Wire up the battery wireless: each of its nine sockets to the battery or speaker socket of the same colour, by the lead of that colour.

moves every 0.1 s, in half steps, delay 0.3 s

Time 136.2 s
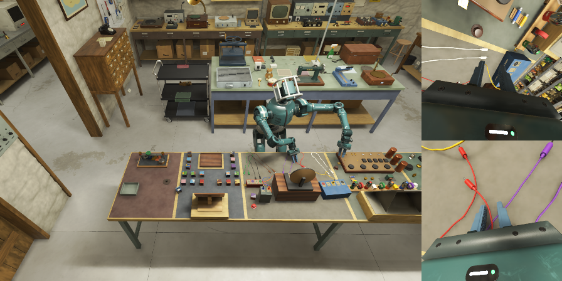C544 R700919597522576439406500467024e631844595 L786878579492590457522459411031e796817677

R515456481
R525460470
R527472469
R522482475
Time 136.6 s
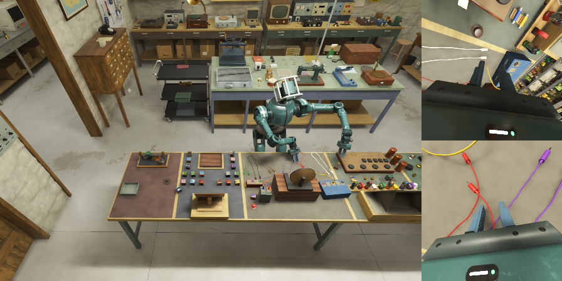C544 R701915596522576439406500467031e631842594 L786878579492590457522459411031e796817677

R513490484e504488500
Re504490500
hold
hold
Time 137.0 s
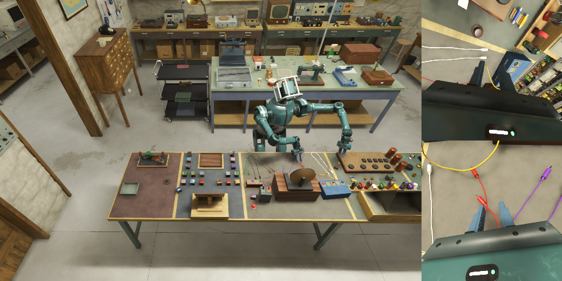C544 R706909590521577439406500467031e631838594 L786878579492590457522459411031e796817677

R500500500
R503502499500496500500
R505506498500490500500
R507508495500484500500
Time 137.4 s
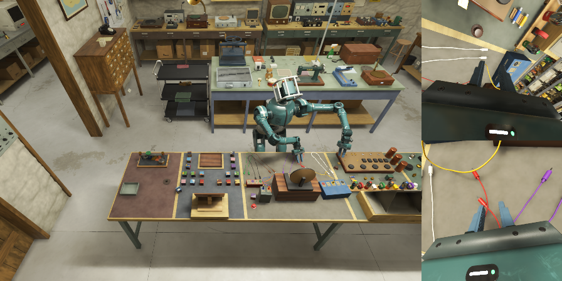C544 R706909590522576439406500466031e632837594 L786878579492590457522459411031e796817677

R511512492500476500500
R515514492500470500500
R517516493500466500500
R515516492500464500500
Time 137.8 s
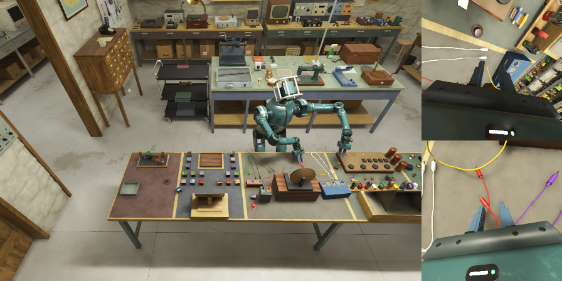C544 R708910589527576441409500458031e631837593 L786878579492590457522459411031e796817677

R515516492500464500500
R515516492500466500500e490490497
R516518495500468500500
R517518493500476500500
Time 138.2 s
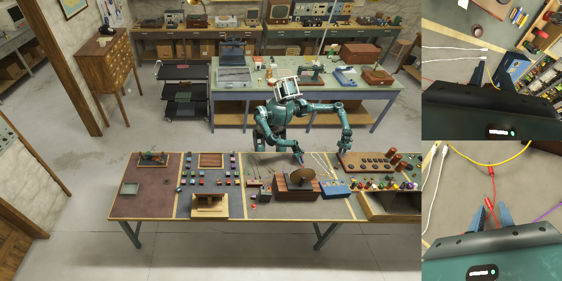C544 R711914587541576450423500436031e627837592 L786878579492590457522459411031e796817677

R514522489502488501500
R511520492
R506516497
R500510500
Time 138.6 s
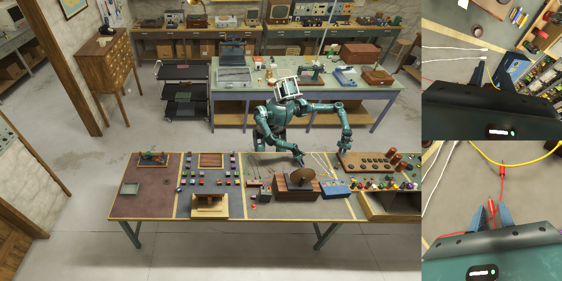C544 R715918585550576460438499422031e625836592 L786878579492590457522459411031e796817677

R500508500
R500508500500500500469
hold
hold
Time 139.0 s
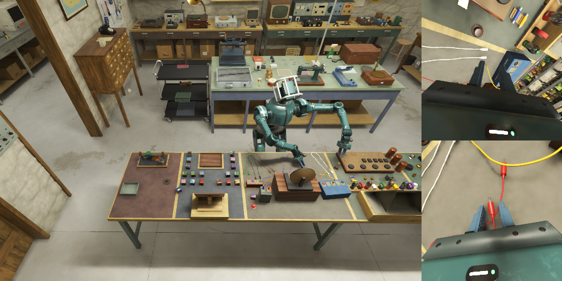C544 R716920585551576460438500421031e626838592 L786878580492590457522459411031e796817677

hold
hold
hold
hold
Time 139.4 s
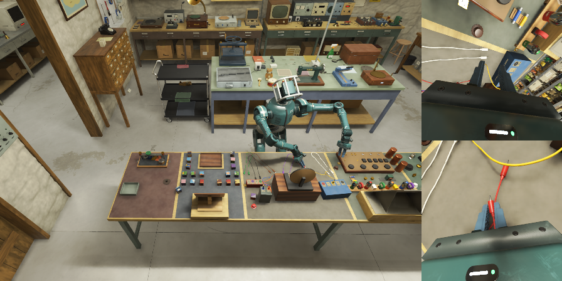C544 R716920585551576460439500421012e626838592 L786878580492590457522459411031e796817677

hold
R496486498
R493466501e491468495
R496454503e491460495
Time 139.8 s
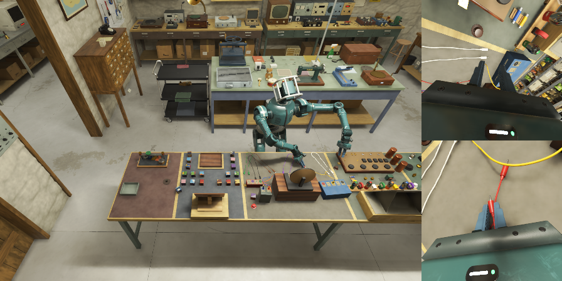C544 R716920585551576460439500421012e626838592 L786878580492590457522459411031e796817677

R496458503e495464497
R497474501
hold
hold
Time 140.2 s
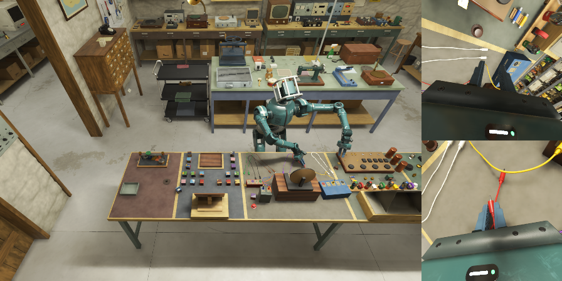C544 R715913585551576460439500421012e625833592 L786878579492590457522459411031e796817677

hold
R490500520
R477500540
R470500554
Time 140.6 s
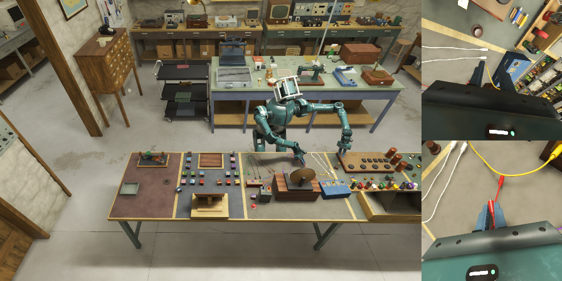C544 R715910585551577460439500421012e624830592 L786878579492590457522459411031e796817677

R468502558e488508498
R473502551e494504499
R481500537e494506499
R489500521e500500500
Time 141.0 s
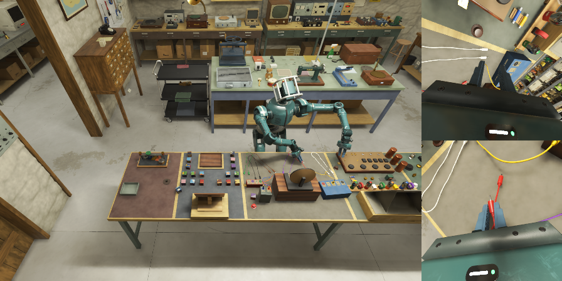C544 R710910594551576460439500421012e622832591 L786878579492590457522459411031e796817677

Re498500499
hold
hold
hold
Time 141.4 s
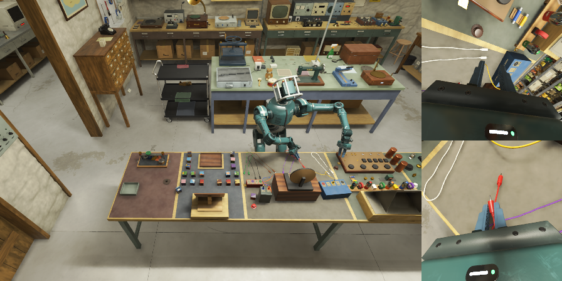C544 R706910601551576460438500421012e621833591 L786878579492590457522459411031e796817677

R500500500500500500509
hold
R500498500500500500509
R500494500
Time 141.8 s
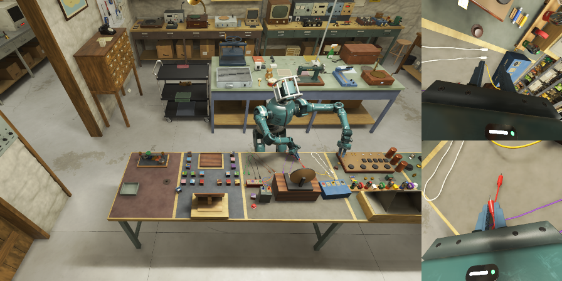C544 R706910601551576460439500421012e620833591 L786878579492590457522459411031e796817677

R500490500
R500490500
R500490500
R500492500
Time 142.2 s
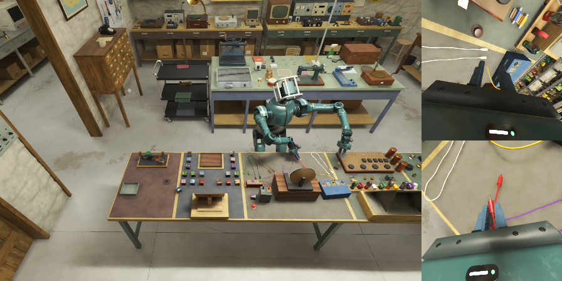C544 R706910601551577460439500421013e620832591 L786878579492590457522459411031e796817677

hold
R500498500
hold
hold
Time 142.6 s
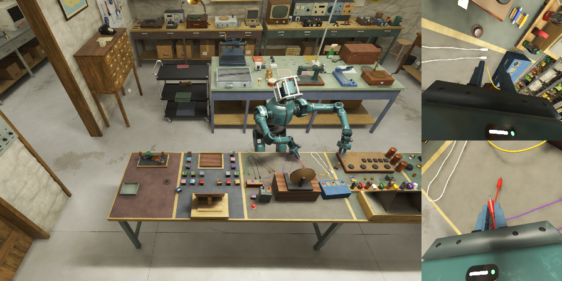C544 R706908601551576460439500421013e620831591 L786878579492590457522459411031e796817677

hold
R500500500500500500490
hold
hold
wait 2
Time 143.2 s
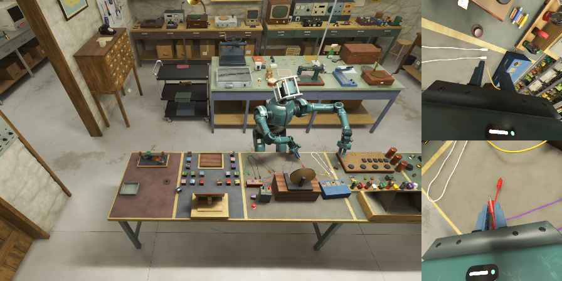C544 R706907601551576460439500421012e620831591 L786878579492590457522459411031e796817677

hold
R507502499500506500500
R518506500500512500500
R528510503500520500500e549514510
R534512504500526500500
R540512505500530500500
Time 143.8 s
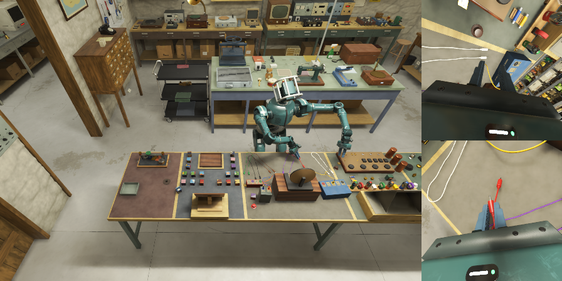C544 R707908601550576459437500422012e621831591 L786878579492590457522459411031e796817677

R543514504500534500500
R542514506500534500500
R542514506498532499500
R537518506498528499500
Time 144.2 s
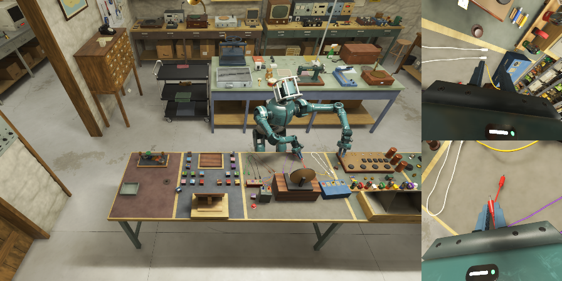C544 R714910602542577451424500435012e633836594 L786878579492590457522459411031e796817677

R529520506500522500500
R516526504500514500500
R506526501
R500520500
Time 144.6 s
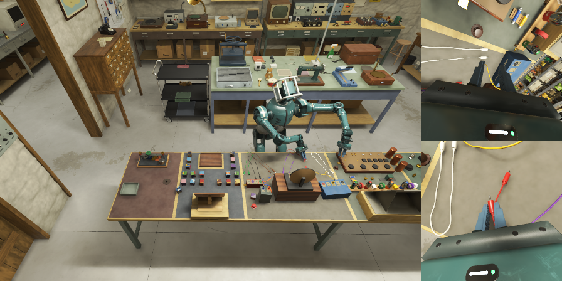C544 R723914603528577442410500455012e646844601 L786878579492590457522459411031e796817677

R500510500501500498519
R500504500
hold
hold
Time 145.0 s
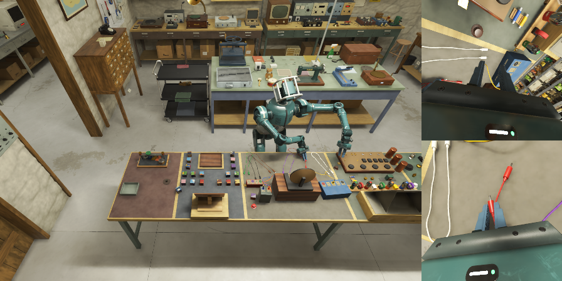C544 R725919604525577441408500461012e650848604 L786878579492590457522459411031e796817677

hold
hold
R499484502 L489504503498510495500
R496466503 L474508507495524488500e502496505
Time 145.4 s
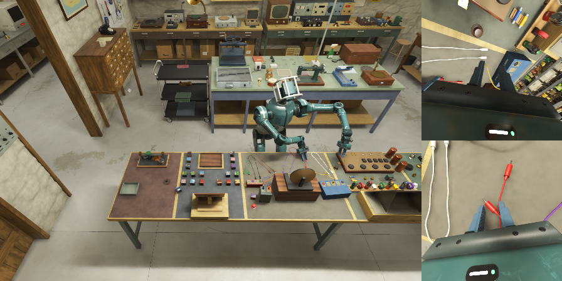C544 R725919604525577441408500461031e650849604 L786878579492590457522459411031e796817677

R486446502502500501500 L456514511492538480500
R471430499505502498500 L443520515491548475500
R451428490508504497500 L429528519492554471500
R435434482511504497500e428452460 L425526519491556470500e502514501
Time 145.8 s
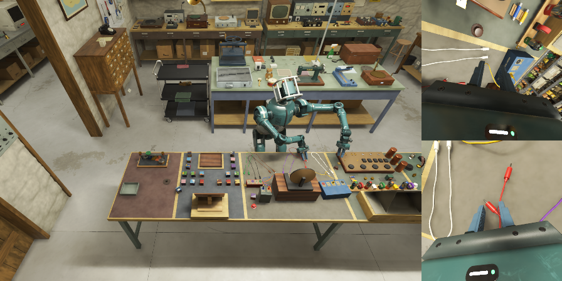C544 R725916604525577441408500461031e649846603 L783879580492589456513457411031e796817678

R428434478513504496500 L417528520489558469500e500514496
R428434478513506496500 L416530524489556469500
R428434478513506498500 L411530524492556469500
R426434477513504498500 L408530525492556467500
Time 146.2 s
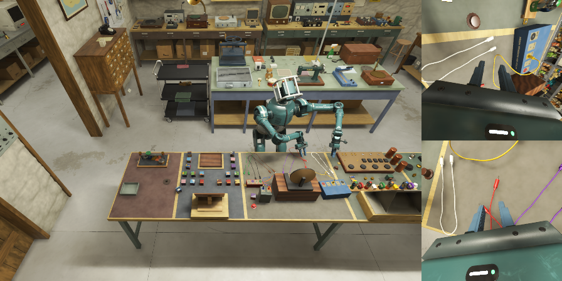C544 R714901602526579445407504463031e638837596 L769884584493588452468453418031e796819679

R426436477513504496500 L411532524491556466500
R428434478513506498500e403460499 L416530522491556466500e489514456
R428434478513506498500e404460507 L419528521491554466500
R430436479513506498500 L425526519491554466500
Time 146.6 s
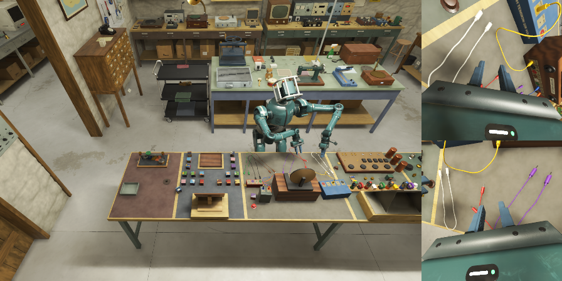C544 R698886597526583452406511467031e618828591 L750891589494586449427461444031e795820675

R431440480513506498500 L430526518491554466500
R439444482512504499500 L439528513492550469500
R455458486509504500500 L459540501494534477500e479536458
R470470489507504499500 L477550488498518487500e482544466
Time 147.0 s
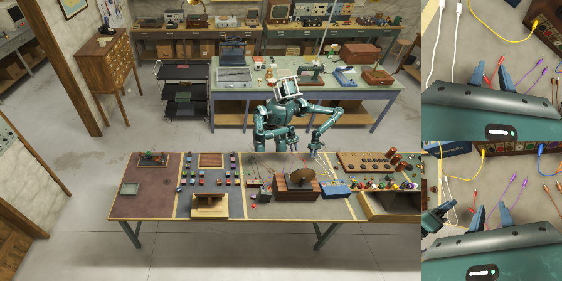C544 R682871593527587459405516472031e596821592 L732897594494583445403482483031e792822664

R483484493 L493540487e488528480
R488492496 L497524492
R494496499
L501502498
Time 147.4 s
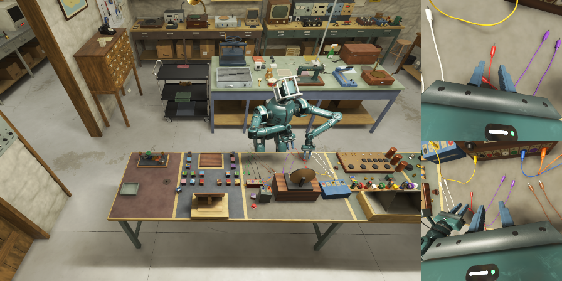C544 R672862590527589464405519476031e583817596 L722906594494582443400500510031e787828654

hold
hold
L498512486
L499526468
